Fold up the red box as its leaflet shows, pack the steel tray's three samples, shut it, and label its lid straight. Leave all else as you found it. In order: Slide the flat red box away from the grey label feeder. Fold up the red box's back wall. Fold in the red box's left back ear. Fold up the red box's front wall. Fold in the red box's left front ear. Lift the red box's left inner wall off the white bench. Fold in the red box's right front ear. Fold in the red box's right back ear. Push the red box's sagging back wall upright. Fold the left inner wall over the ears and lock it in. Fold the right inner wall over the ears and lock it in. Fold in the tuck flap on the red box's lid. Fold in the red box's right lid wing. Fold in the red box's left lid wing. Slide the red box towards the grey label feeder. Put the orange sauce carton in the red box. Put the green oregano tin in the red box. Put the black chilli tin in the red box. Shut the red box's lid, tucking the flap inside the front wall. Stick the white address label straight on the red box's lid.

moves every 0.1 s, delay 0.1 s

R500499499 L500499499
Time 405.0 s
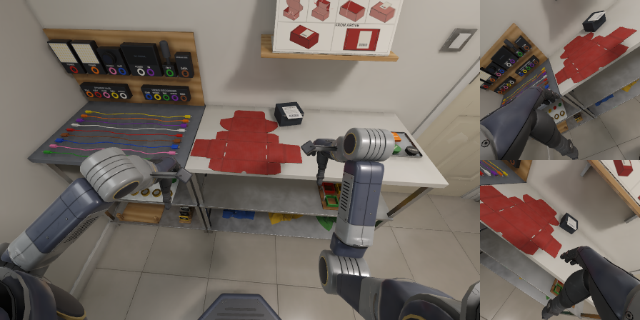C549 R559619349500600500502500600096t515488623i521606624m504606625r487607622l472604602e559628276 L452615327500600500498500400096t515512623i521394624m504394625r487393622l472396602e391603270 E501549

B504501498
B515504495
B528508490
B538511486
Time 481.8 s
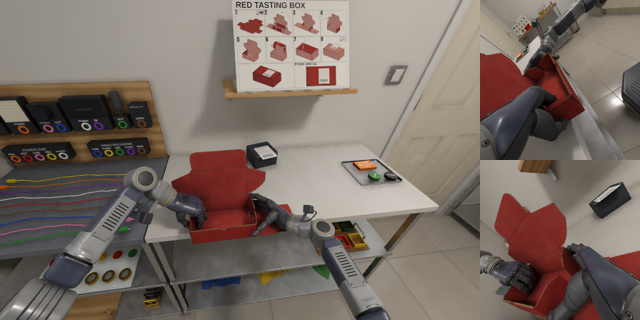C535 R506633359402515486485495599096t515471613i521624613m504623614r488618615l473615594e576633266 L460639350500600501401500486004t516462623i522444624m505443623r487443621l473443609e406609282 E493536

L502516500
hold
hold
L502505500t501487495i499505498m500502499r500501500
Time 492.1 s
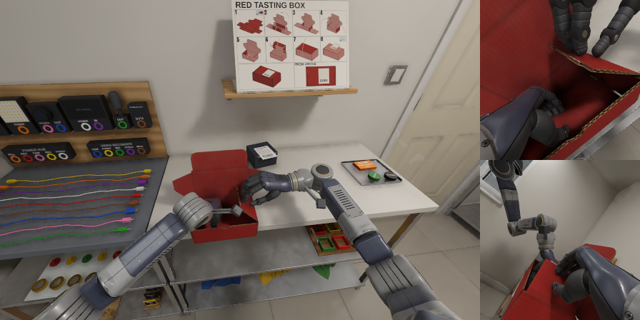C535 R512616357429570490431428491019t514531624i521565626m504565625r488566621l473568610e585612297 L479640355508600502499502400026t515475624i521434625m504433624r487430622l472428609e416616282 E493536

R537527506501500497500t501498500e510495498 Li500499500
R526526504 Lt500497500
R512513502 Lt500498500i500499500
R502503501
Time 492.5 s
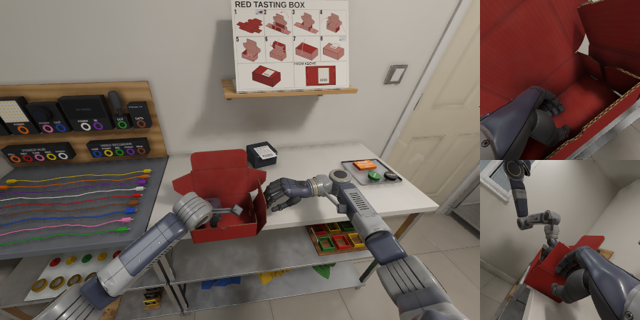C535 R526626359431571490429430490022t515529624i521565626m504565625r488566621l473568610e587610296 L479640355508600501499501400027t515475624i521433625m504433624r487430622l472428609e416616282 E493536

R499500501 Lt501496500
Lt501494500i500501500
R490497500 Lt501492500i500502500m500499501
R473491497499501500500
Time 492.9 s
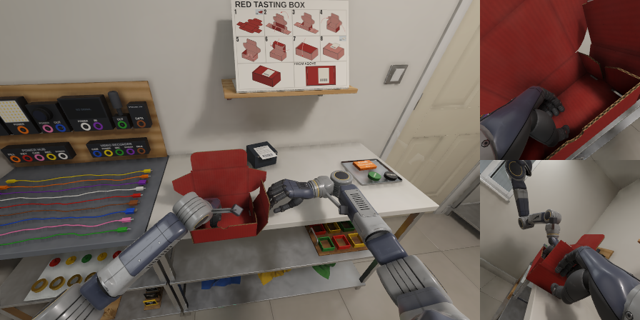C535 R525625359431572490429430490022t515528624i521565626m504565625r488566621l473568610e587611296 L479640355508600501499501400027t515475624i521433625m504433624r487430622l472428609e416616282 E493536

R463490495500501497500 Lt501494500
R467496496502500490500e499498503 Lt501496500i500499500
R475502498502500484500e504490507 Lt501497500m500499501
R482507498502500481500e504487509 Lt500498500i500498500
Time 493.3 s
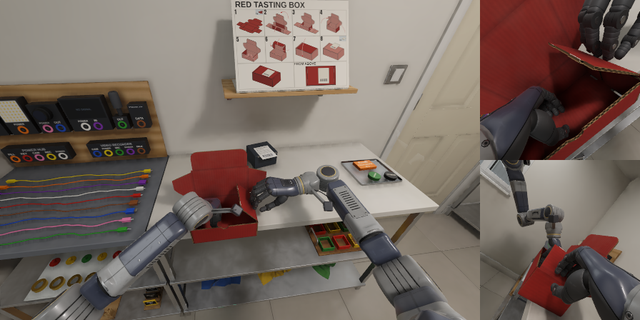C535 R512623357441581492420441489019t515528624i521560624m504564625r488566621l473568610e586610297 L479640355508600501499501400026t515475624i521434625m504433624r487430622l472428609e416616282 E493536

R485511499502500480500i500506502e503486510 Lt501499500
R489512500502500479500i500506501 Lm500498501
R494512500503500479500i500502500 Li500499500
R495512500503500479500i500500499 Lt500497500i500500501m500498501
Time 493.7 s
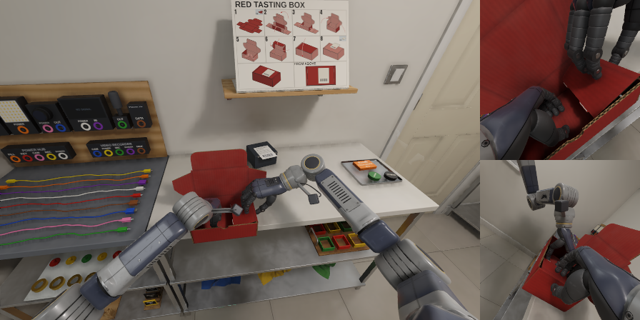C535 R509627357472596497405472487024t515528624i521567625m504566625r488566621l473568610e587603302 L479640355508600501499502400028t515475624i521432625m504433624r487430622l472428609e416616282 E493536

R495518500503500479500i500499500m500501501r500498500l500498500 Lt501495500i500501500m500499501
R495526500502500478500t500505499i500497499m500499500r500495500l500495500 Lt501494500i500502500
R497525500502501482500t501508498i500496499m500498499e494488511
R499514501t501509498i500495499r500499500 Lt501495500
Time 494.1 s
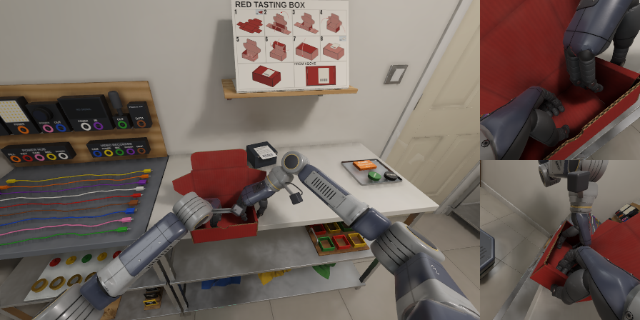C535 R508635357498600500401498487023t515527624i521565625m504566625r488563622l473564610e585596308 L479640355508600502499502400027t515475624i521434625m504433624r487430622l472428609e416616282 E493536

R500505501500500498500t501510498r500499500 Lt500497500i500499500m500499501
Rt501511498 Lt500498500
Rt501512497i500496499m500498500r500498499 Li500498500
Rt501513497i500495499r500497499 Lt500499501m500498501
R501504501t501514496
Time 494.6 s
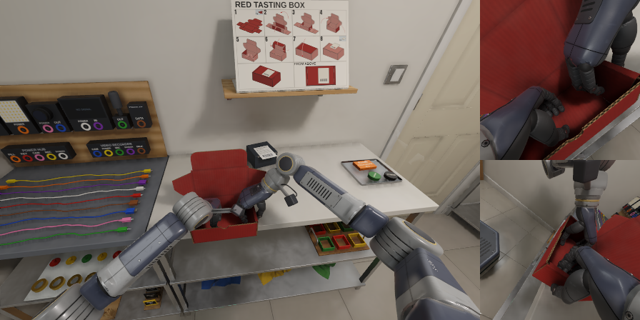C535 R508636357500600501401500487022t515528624i521565625m504566625r487564622l473563610e585596308 L479640355508600502499502400027t515475624i521432625m504433624r487430622l472428609e416616282 E493536

R502504501t501515496i500494499m500497499r500498499 Lt500497500i500501500m500499501
R503504501t501516496i500493498 Lt500497500
R504503501i499492498m500496499r501497499
R504503501t501516495i499491497
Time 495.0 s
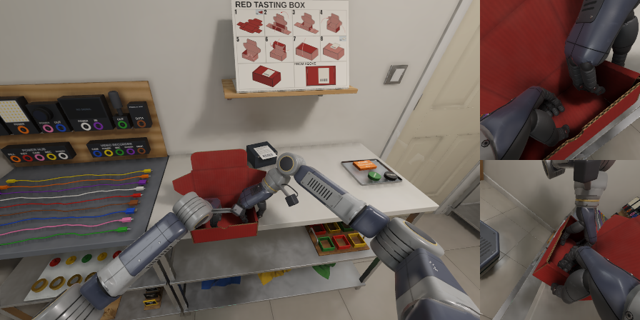C535 R509636357500600501401500487020t515531624i521565625m504566625r487565621l473563610e585596308 L479640355508600502499502400027t515475624i521433625m504433624r487430622l472428609e416616282 E493536

R504505501t501517494i499489497m500494498l500499500 Lt500498500
R504508501t502518494 Li500499500
R503511501 Lm500498501
R504514501t502520494i500487497m500493498r500496499
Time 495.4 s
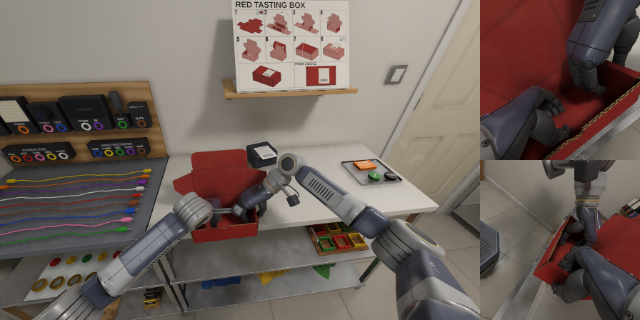C535 R509636357499600501401499487019t515531624i521565625m504566625r488565621l473563609e585597308 L479640355508600502499502400027t515475623i521432625m504433624r487430622l472428609e416616283 E493536

R504515502t502521492r500497499 Lt500496500i500501500m500499501
R504515502t503523492i500486496 Lt500495500i500502500
Lt500494500m500500501
Rt503525491i499485496 Lt500495500
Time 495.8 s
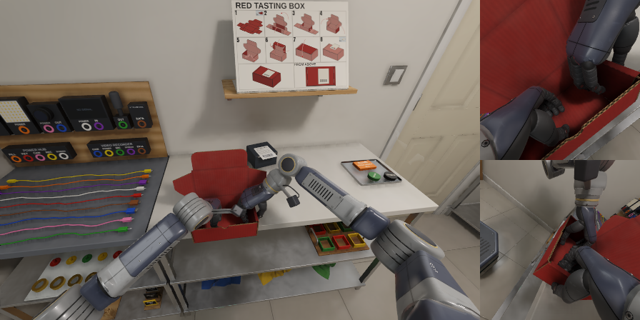C535 R509636358498600501401498487019t515531624i521565625m504566625r488565621l473562609e585597308 L479640355508600502499502400026t515474623i521434625m504432624r487430622l472428609e416616283 E493536

Lt500496500
R504511502t503527489i499484495m501492497 Lt500498500i500499500
R503502502 Lt500499501i500498500m500500501
R503497502 Lt500500501
R502497501 Lm500499501
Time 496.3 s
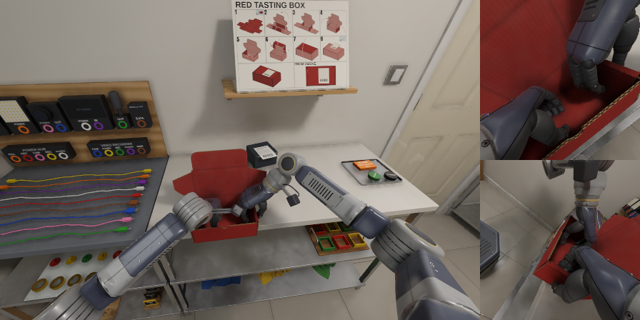C535 R510635357500600500401500487016t515533623i521564625m505565624r488564621l473563610e585596308 L479640355508600502499502400027t515475624i521432625m504434624r487430622l472428609e416616282 E493536

Ri500483495m500491498l500499500 Li500499500
Lt500499500
Rt503524490r500498500l500498500 Lm500497501
Rt503524490i499487495m500494498l500497500
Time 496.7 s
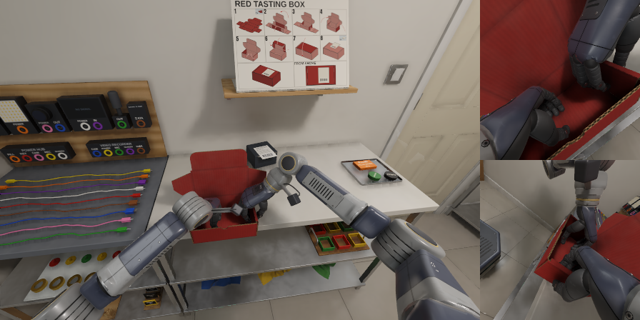C535 R510636357500600500401500487005t516538622i521557624m504559624r488562621l473561609e585596307 L479640355508600501500501400028t515476624i521432625m504434624r487430622l472428609e416616282 E493536

Lt500497500i500501500m500498501
Rt503523490i499489496m500495499r500498500l500497500 Lt501493500i500502500
Lt501492500i500503500m500499501
R497500500i499488496 Lt501492499
R498506500t503524490m500495498r500498500l501497499 Lt501494500i500501500
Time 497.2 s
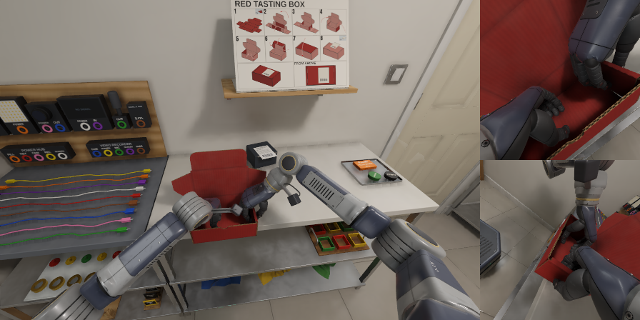C535 R510636357500600500401500487004t515538623i521557624m504558624r488560621l472558610e585596307 L479640354508600501499501400026t515475624i521434625m504433624r487430622l472428609e416616282 E493536

R498511500 Lt501496500i500499500m500499501
R499516500e499504498 Lt501498500i500498500
R499518500i500489496r500498500e500504498 Lm500499501
R499515500i500488495l500499500 Lt500499500
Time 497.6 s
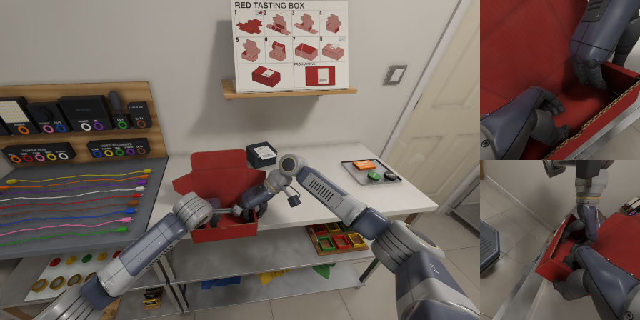C535 R510638358499600501401500487004t515538623i520557624m504558624r488559621l473558609e585597308 L479640355508600502499502400027t515474624i521433625m504432624r487430622l472428609e416616283 E493536

Lt500500501i500499500
R499510500
Rt503524489r500497499l500498499 Lt500499501
R499507500t502514495i500493498m500498499r500499500l500499500
R499502500t500501500i500499500m500499500r501500500l500500501
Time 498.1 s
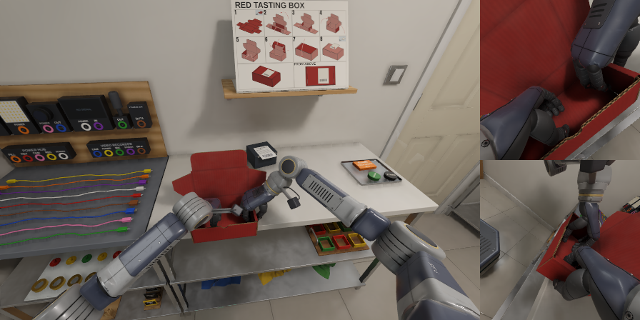C535 R510638357499600501401500487004t515538623i520556624m504558624r488558621l473558609e585597307 L479640355508600502499502400027t515474624i521432625m504432625r487430622l472428609e416616283 E493536

R499499500t500499500i500501500m500501500r500502500l500502500
R499498500t500498500i500502500m500503500r500503500l500502500
Rt500497500i500504500m500504500r500504500l500505499 Lt500499500
Rt500493500i500508500m500508500r500508500l501507500
